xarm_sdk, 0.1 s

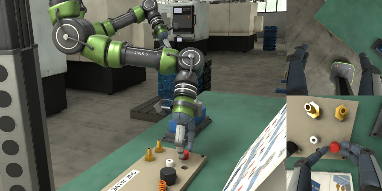R 481 -374 41, 0 0 -100, 36 93 0, 34, tips 0 -26 145, 12 25 147, -12 25 146. L 506 236 219, 37 7 -93, 8 -100 -4, 126, tips 0 75 145, 12 -74 147, -12 -74 147. Base. Camera 376 -1107 397, 0 97 -26, 100 -1 -3
right.set_servo_cartesian([481.1, -374.1, 40.8, 179.9, 0.0, 158.8])
right.set_gripper_position(231)
right.move_thumb(0.0, -26.0, 144.8)
right.move_index(11.5, 25.4, 146.5)
right.move_middle(-11.5, 25.5, 146.2)
left.set_servo_cartesian([506.5, 235.9, 219.2, -177.4, -22.0, 3.8])
left.set_gripper_position(850)
left.move_thumb(0.0, 75.2, 145.4)
left.move_index(11.5, -74.1, 146.5)
left.move_middle(-11.5, -74.1, 146.5)
base.move(0.0, 0.0, 0.0)

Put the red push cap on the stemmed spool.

right.set_servo_cartesian([482.1, -374.3, 34.1, 179.9, 0.1, 158.8])
right.set_gripper_position(232)
right.move_index(11.5, 25.7, 146.6)
right.move_middle(-11.5, 25.8, 146.2)
left.set_servo_cartesian([506.6, 235.8, 219.1, -177.3, -22.0, 3.8])
base.move(0.0, -0.2, 0.0)
